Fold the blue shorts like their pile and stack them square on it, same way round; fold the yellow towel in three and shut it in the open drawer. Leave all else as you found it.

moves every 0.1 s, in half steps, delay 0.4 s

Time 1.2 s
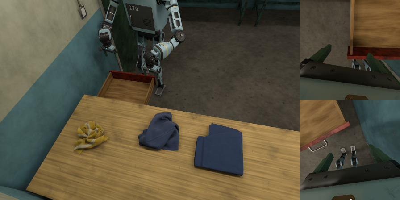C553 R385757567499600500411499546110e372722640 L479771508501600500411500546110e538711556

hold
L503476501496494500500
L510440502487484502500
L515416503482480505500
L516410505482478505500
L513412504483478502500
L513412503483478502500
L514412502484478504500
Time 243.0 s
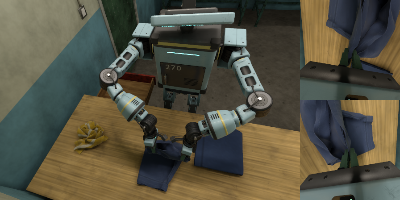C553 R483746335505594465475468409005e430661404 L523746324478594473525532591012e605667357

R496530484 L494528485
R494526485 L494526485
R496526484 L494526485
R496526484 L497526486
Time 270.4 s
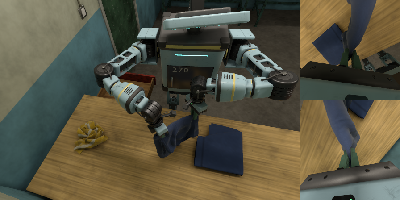C553 R496706341516598493548486414007e430647397 L540705366497599483451513586011e616641361

R439500531500508500500 L449500515500510500500 B504512524
R439498529500510500500 L446500514498510501500 B504513524
R442500527500510500500 L448500513498510501500 B504513523
R445500528500510500500 L451500514500510500500 B503512523
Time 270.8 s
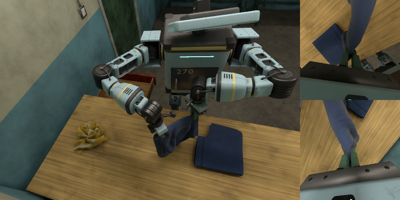C553 R496706341516598493548486413007e429647396 L540705366497599483452513587011e616640363

R445498528500508500500 L454498515500508500500 B503511522
R445498528500508500500e467500549 L452500516500508500500 B503511521
R447500525500508500500 L455500512500508500500 B503511520
R451500523502508499500 L458500510500508500500 B503511520
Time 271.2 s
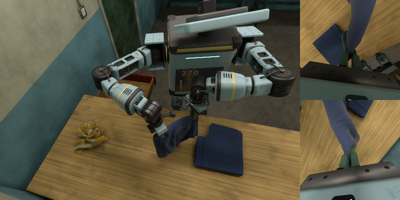C553 R496706341516598493548486413007e428649395 L540705365497598483452514587011e617641366

R456502523503506501500 L463500510501508502500 B503510519
R459498521500506500500 L463498512500508500500 B503509517
R462498517500506500500 L465498511500506500500 B503508515
R463500516500506500500 L469500509500506500500 B502507513
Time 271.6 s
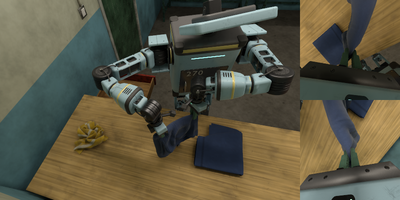C553 R496705342516598492548485413007e428650396 L539705366498599483452514587011e617641369

R470500516500504500500 L474500507 B502506512
R475498513500504500500 L479500506498504501500 B502505510
R480498508 L482500505 B501504509
R483500506500502500500 L486500503500502500500 B501504507
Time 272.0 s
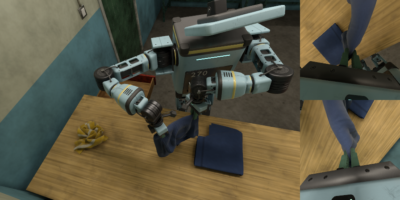C553 R496706342516598493548486413007e430652397 L540705366498599483452513587011e617642371

R488500506 L490498503 B501503504
L495498503500502500500 B500501502
R498498501 Le498492501
hold
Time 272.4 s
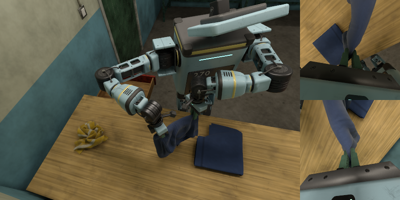C553 R496706342516598493548486413007e430653397 L540706365497598483452514587011e617642373

hold
hold
hold
hold
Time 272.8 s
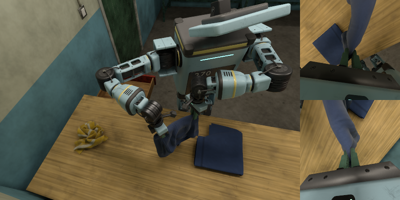C553 R496706342516599493548486413007e431654398 L540705366497599483452514587011e617642373

L500500500
hold
hold
hold
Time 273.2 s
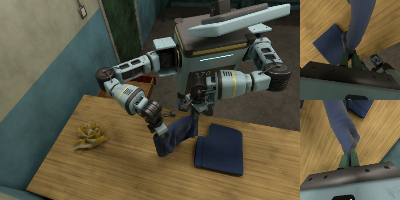C553 R496706342516598493548486413007e431654398 L540705366497599483452514587011e617642373

hold
R519498497500488500500 L505498513500488500500
R536498495498476501500 L510498524500478500500
R544498493498474501500 L514500527500474500500
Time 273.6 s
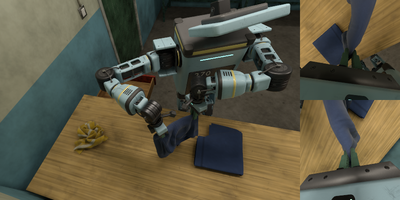C553 R496706342516598493548486413007e431654398 L540705366497599483452514587011e617642373

R543500492500474500500 L514502527500472500500
R543500492500472500500 L512502528500472500500
R541500492499472498500 L513502529500474500500
R541500492499474498500 L513500529500474500500
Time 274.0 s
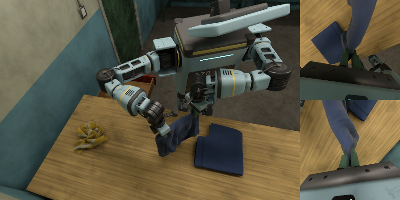C553 R500706341516599494556486418007e432653394 L540705368499598483445514582011e617641374

R541500492500474500500 L511500526500474500500
R542500494500474500500 L509502522500474500500
R541502497500474500500e529490469 L505504518500474500500
R539504498500476500500 L504504516500476500500
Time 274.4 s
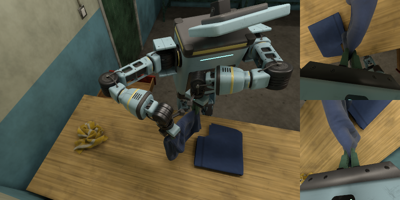C553 R509706339517598498571486431007e438652386 L543706374502598483429514569011e617640374

R542502499500476500500 L502504517500476500500
R542504499500474500500 L502504517502476499500
R541502497497474499500 L504504516500476500500
R541502497499476498500 L504504516500476500495e492492502
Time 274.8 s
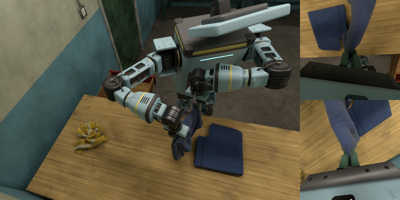C553 R519706338517599501583486447007e444651379 L545706379506598483416514553011e616639374

R538502496500478500500 L504504516500476500500
R522502500500486500500 L503502510500486500500
R507498501500494500500 L502498504500496500500
hold
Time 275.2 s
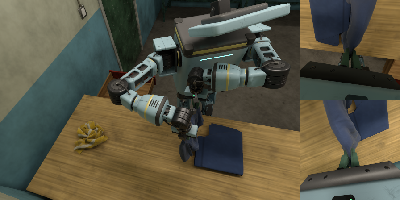C553 R528707338517599504592486464007e451650372 L546707383509598485408514537008e615639375

hold
hold
L500500500
hold
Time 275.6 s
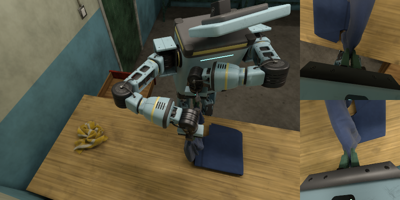C553 R533708337516599506596486474007e455651369 L546708385510598486405514526007e614638375

hold
hold
hold
L498498501
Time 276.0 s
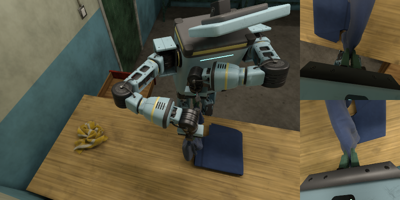C553 R533708337516599506596486474007e455651369 L546708385510598486405514526007e614638375

hold
L500498500
hold
hold
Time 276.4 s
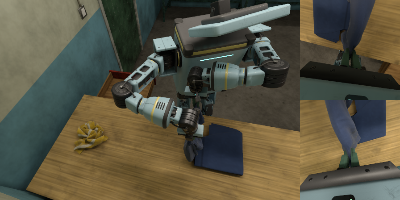C553 R533708337516599506595486474007e455651369 L546708385510598486405514526007e614638375

hold
hold
hold
hold
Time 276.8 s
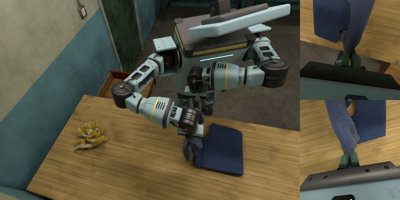C553 R533708337516599506595486474007e455651369 L546707385510598486405514527007e614638375

hold
hold
hold
hold
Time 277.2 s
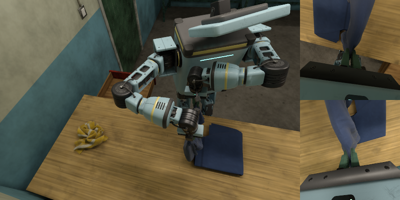C553 R533708337516599506595486474007e455651369 L546707385510598486405514527007e614638375

hold
hold
hold
hold
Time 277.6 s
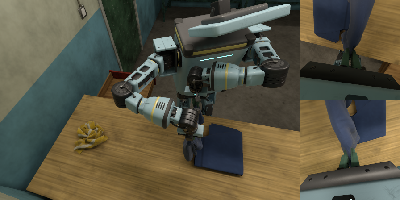C553 R533708337516599506595486474007e455651369 L546707385510598486405514527007e614638375

hold
R503512496 L502512499
R504522494e505502497 L504524495
R504528494 L504528495
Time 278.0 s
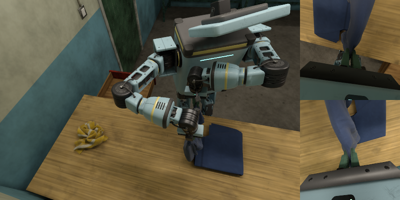C553 R533708337516599506595486474007e455651369 L546707385510598486405514527007e614638375

R504524495 L504526495500498500500
R503528496 L505528497
R506526495 L506524495
R514524493 L515522494
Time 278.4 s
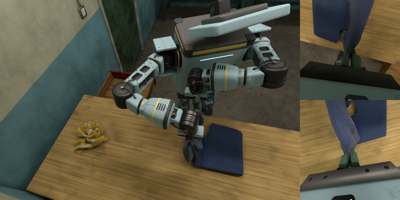C553 R534710337516599507596486474007e456651368 L547710385511598486405514526007e614639375

R525522492 L524522494
R529518492 L529520492
R529518492 L531520491
R529520492 L529518492
